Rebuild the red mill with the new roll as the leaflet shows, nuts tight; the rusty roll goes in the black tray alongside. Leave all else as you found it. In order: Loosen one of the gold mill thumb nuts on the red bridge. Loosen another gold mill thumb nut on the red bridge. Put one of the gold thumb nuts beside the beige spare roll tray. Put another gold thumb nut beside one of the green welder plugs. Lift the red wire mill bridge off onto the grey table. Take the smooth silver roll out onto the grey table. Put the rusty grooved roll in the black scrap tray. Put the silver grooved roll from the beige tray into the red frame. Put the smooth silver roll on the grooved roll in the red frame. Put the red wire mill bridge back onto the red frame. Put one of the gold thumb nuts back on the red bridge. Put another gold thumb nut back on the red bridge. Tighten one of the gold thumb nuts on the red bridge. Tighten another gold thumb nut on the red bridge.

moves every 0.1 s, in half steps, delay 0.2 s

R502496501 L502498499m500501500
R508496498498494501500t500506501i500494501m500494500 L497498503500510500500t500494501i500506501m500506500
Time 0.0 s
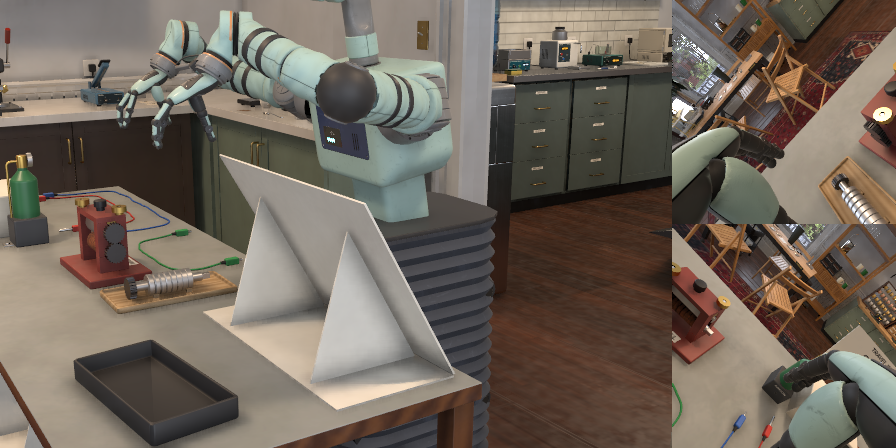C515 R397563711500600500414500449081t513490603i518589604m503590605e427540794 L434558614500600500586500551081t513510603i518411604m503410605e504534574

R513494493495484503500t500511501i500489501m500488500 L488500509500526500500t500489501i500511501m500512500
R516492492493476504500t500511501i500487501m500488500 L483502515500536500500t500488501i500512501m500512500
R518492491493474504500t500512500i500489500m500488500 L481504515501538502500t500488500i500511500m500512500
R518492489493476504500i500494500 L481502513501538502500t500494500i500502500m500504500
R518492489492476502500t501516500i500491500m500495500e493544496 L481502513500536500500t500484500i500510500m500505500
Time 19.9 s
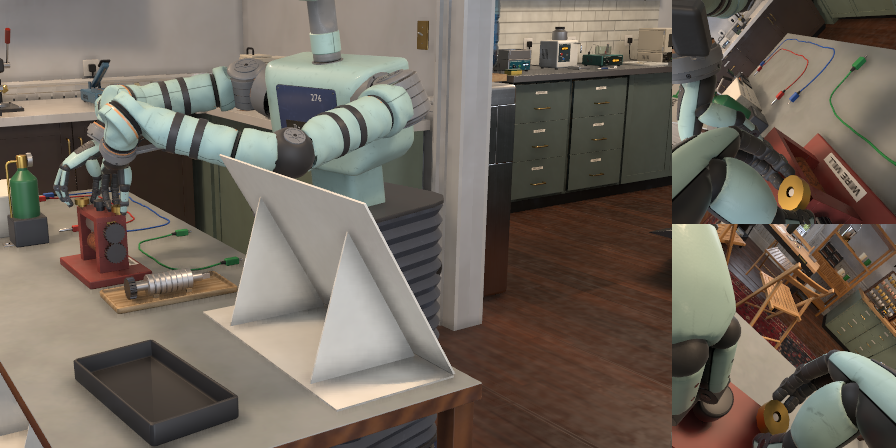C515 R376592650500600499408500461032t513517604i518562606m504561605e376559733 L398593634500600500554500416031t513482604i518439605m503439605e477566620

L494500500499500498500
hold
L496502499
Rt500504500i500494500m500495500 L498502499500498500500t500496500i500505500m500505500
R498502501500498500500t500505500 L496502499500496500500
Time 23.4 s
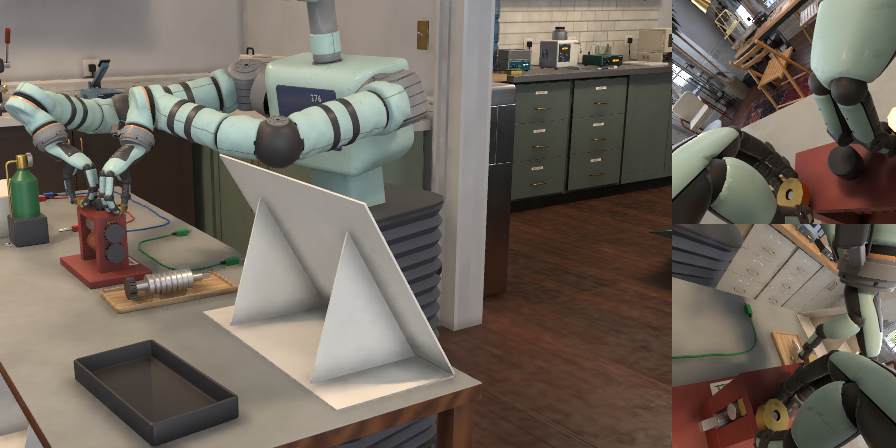C515 R376592650499600501586501449024t513520604i518558606m504556605e380562722 L398592634500600501546500589023t513480604i518444605m503444605e471562625

R496502501498608499500i499502500m500503500 L498502499500608500500t499504500i500496500m501495500
R498502501498608499500 L497502497500610500500t499503500m501496500
R498502501498608499500t500499500i500502500e491484529 L497502497502608499500t500501500
R496502501498608501500t499499500i500501499m500501500 L497502497502608499500
R496500501498608501500 L497500497502608499500i499499500
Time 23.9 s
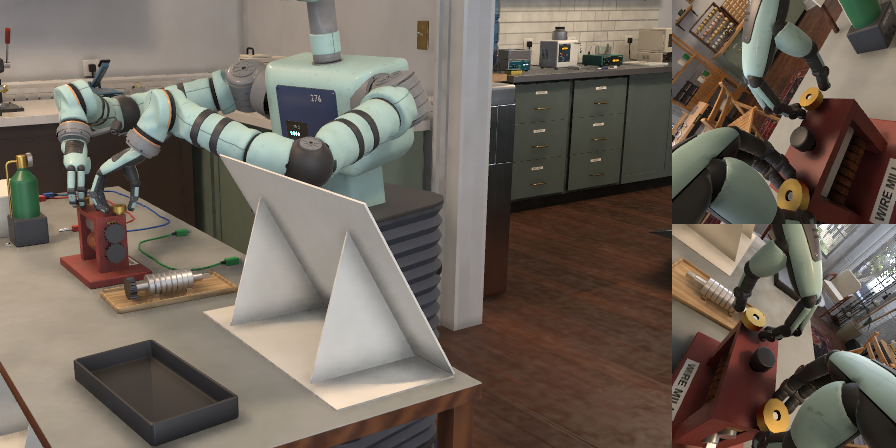C515 R376592650500600502501502400029t514518604i517561606m504559605e374565743 L398593635500600499600500507031t513483604i518440605m504439605e485569614

R498500501498608501500m500501500 L497500497502608499500
R498500501500608500500 L496500499502610499500
R496500499500600500500 L496502499502602499500
R496500499501562502500 L494500502502562499500
R496500499501522502500 L494500502500520500500
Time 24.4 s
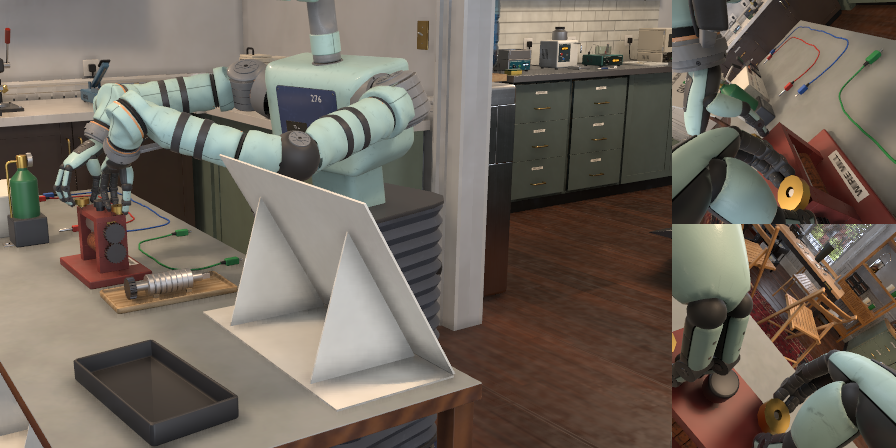C515 R376592650501600500416501446031t513518604i517561605m504561605e374559737 L398592634500600500558500418032t513483604i517439605m504439605e479567618

R496500501
R496502501502500499500
hold
hold
R498502501 L495502497
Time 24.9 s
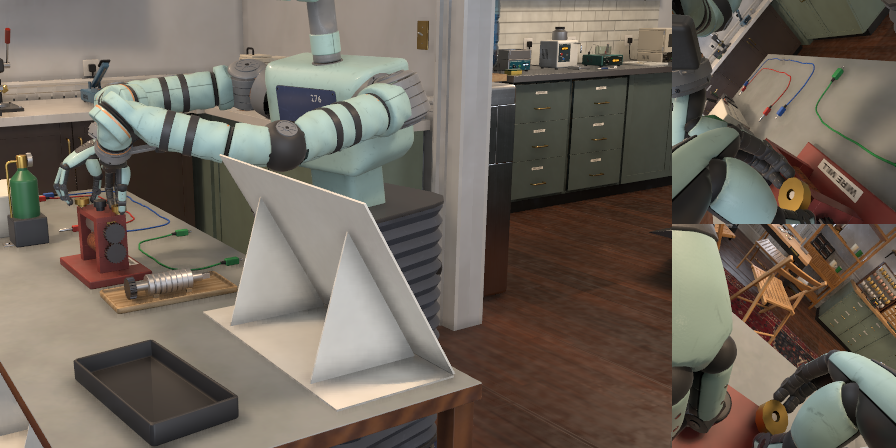C515 R376592650500600500407500463031t513518604i517561605m504561605e375556732 L398592634500600500542500409032t513483604i517439605m504439605e473563623

R498504501
hold
L496502499
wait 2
Rt500504500i500496500m500496500 Lt500495500i500505500m500505500
R498500499500496500500 L496500499499498498500
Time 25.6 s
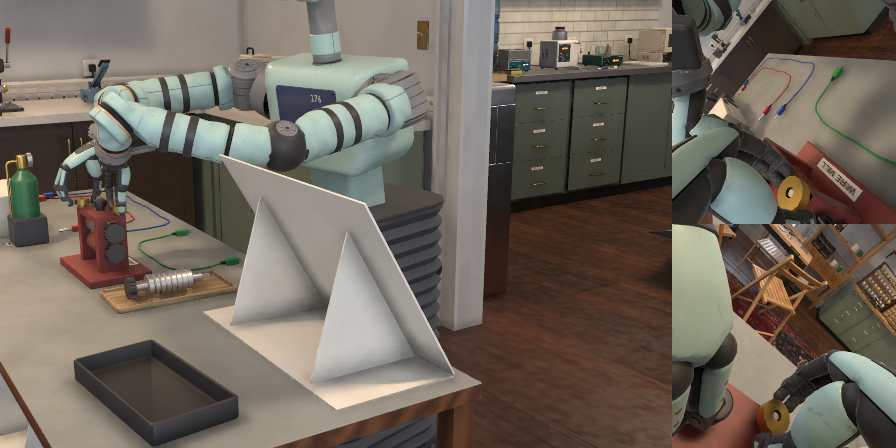C515 R376593650500600500407500463031t513518604i517561605m504561605e375556731 L398593634500600500542500409032t513483604i517439605m504439605e473563623

R498500499500492500500t500504500m500496500 L496500499499494498500t500495500i500505500m500505500
R496500501500484500500t500501500i500496500m500497500 L496500499500484500500t500497499i500502499m500501499
R496502501499450498500t500507499m500499500 L496502499500448500500t501489497i500508498m500503499
R496502499501412498500t501515496i500491498m500497499 L496502499500412500500t502480494i500512496m500505498e567542449
R496502499500396500500t501522493i500487496m500495498 L496500501500396500500t502479493i499514496m500506498
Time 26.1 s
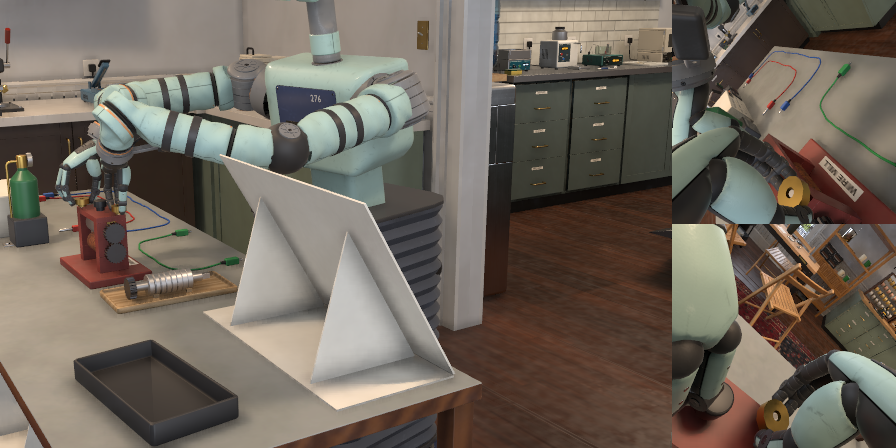C515 R376592650500600500410500457024t513521604i517558605m504556605e375556733 L398592634500600500548500412024t513479605i517442605m504443605e474564622

R494502500498392501500m500494498 L494500502500392500500t502479493i499515495m500507497
R494502500498390499500t501521493i499486496m500492498 L494502500500392500500t503479493m500508498
R493500498499390498500e505520497 L494500500502392501500m500507498e513494488
R493500498499392498500 L494500500502392501500
R495502497499392498500i499486495 L493502498500392500500
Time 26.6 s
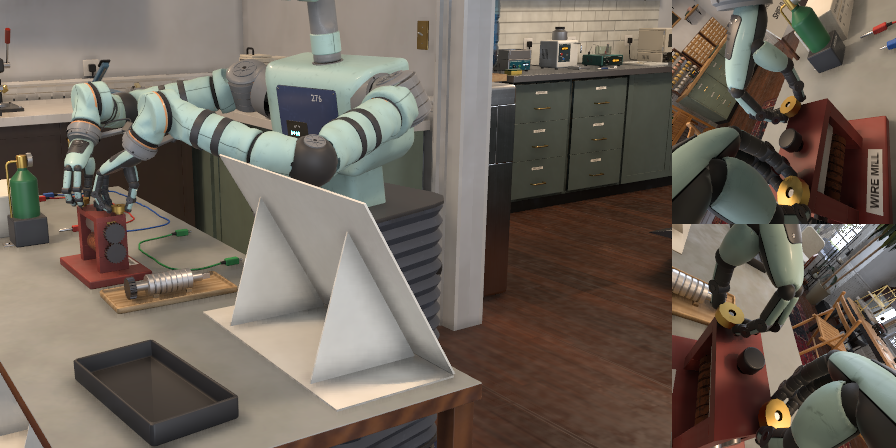C515 R376593650500600501491501400020t514523604i518557605m503555605e373563745 L398592634501600499600499497020t512477604i518444605m503445605e486568613

R495502497499390498500t499519494i500487496m501495498 L493502498500392500500
R495500497499392498500t499517494i500488496 L493500498500392500500
R497500497500392500500t499516495i500489497 L493500498499392498500
R497502497500398500500m501495498 L493500498498398499500
R497500497500436500500 L493500498498436499500t504479493i499512496m501505498
